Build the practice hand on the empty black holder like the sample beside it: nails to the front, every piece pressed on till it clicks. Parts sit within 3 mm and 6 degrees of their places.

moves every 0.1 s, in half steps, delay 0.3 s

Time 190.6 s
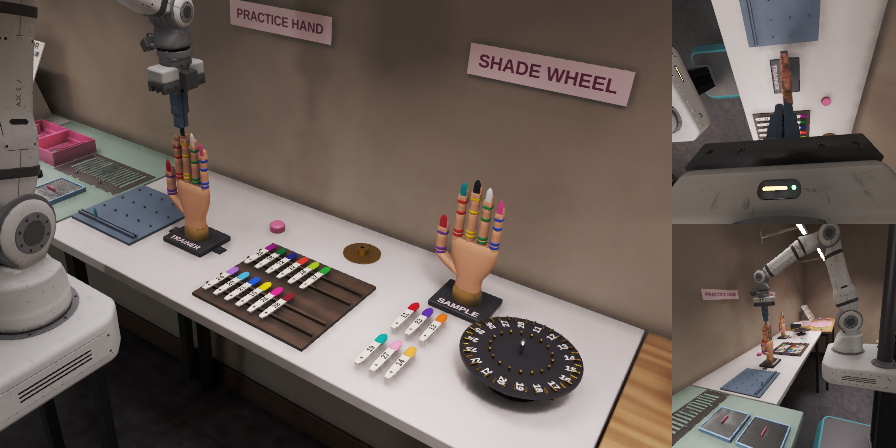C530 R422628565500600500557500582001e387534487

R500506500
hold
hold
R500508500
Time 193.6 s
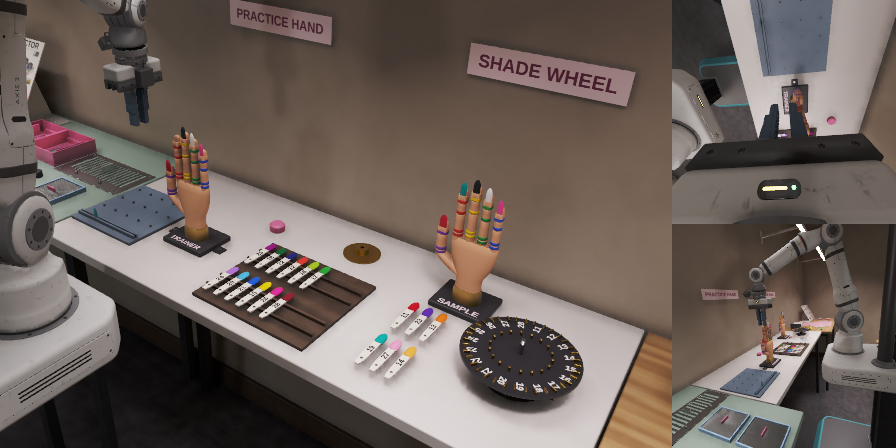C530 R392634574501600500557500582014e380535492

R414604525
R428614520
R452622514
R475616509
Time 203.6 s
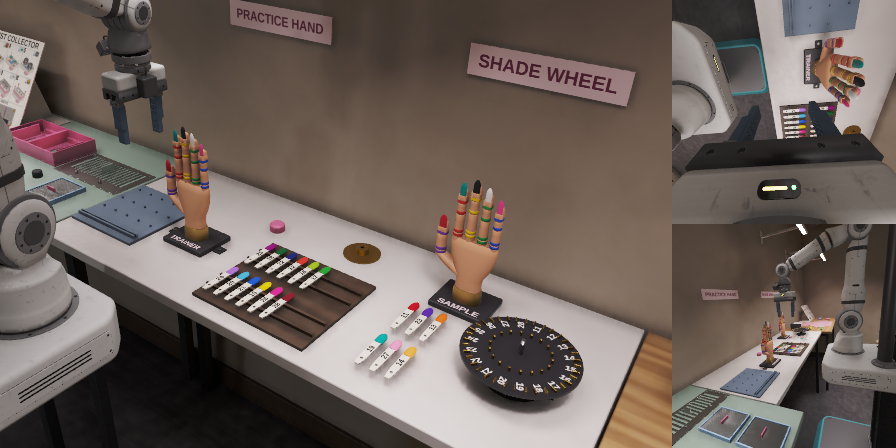C530 R409623538500600500558500582070e373531458

hold
hold
hold
hold
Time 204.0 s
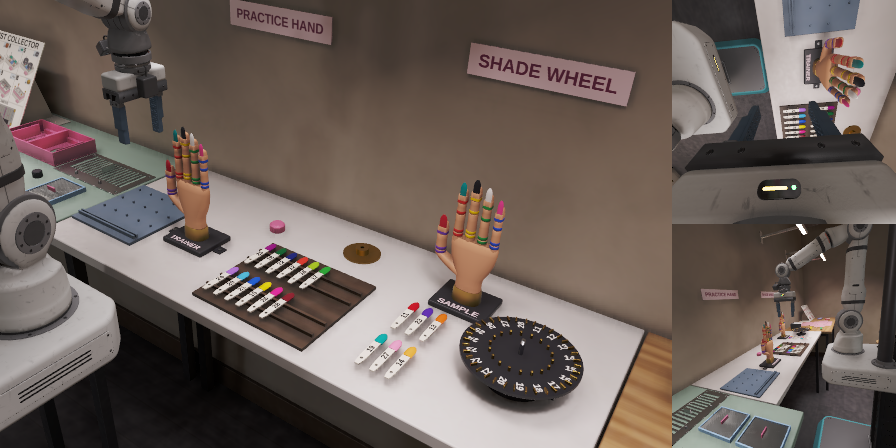C530 R409623538500600500558500582070e373531458

done
